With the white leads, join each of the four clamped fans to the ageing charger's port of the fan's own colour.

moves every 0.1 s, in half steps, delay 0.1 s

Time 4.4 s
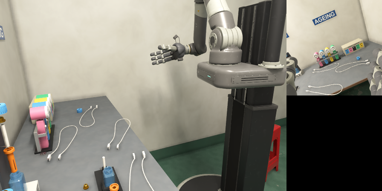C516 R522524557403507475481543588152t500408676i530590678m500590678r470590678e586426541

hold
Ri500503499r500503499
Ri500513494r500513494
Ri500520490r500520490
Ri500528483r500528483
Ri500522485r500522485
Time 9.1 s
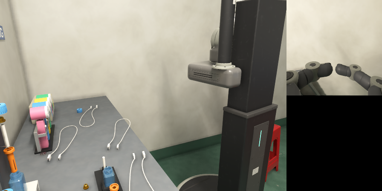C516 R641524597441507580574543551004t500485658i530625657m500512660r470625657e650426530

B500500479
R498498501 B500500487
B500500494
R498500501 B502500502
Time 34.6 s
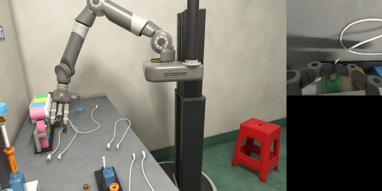C516 R379604501480594474543485411000t500487659i530625657m500508660r470626656e443455536

R480492492
R479494490
R482494490
hold
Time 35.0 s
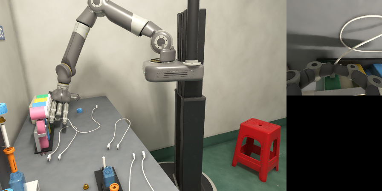C516 R378604501478594473543484411000t500487659i530625657m500508660r470626656e443456537

Rt500507496
hold
hold
R479492490
R477492486
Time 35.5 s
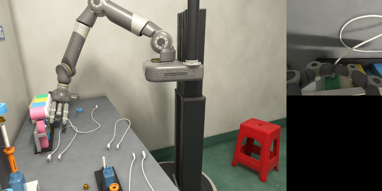C516 R378604501478594473543484411000t500487659i530625657m500508660r470626656e443456537

R476492485
R477492484
hold
hold
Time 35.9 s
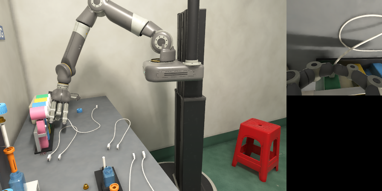C516 R378604501478594473542484411000t500487659i530625657m500507660r470626656e443456537

R482494490
R488496496
R496498501
R501500504
R502500503
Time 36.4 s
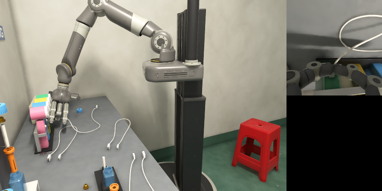C516 R378604501478594473543485411000t500487659i530625657m500507660r470626656e443455538

R502500503
R502500503t500507496
Rt500506497
Rt500499499i500499500m500505500r500499501
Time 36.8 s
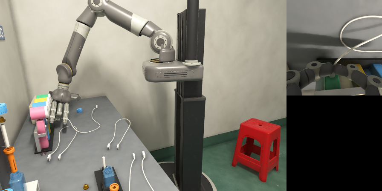C516 R378604501477593473544485411000t500487659i530625657m500507660r470626656e443455539

Rt500498498m500507500
Ri500501499m500508500
R502500499i500503497m500506500
Rt500499500i500503497m500501500
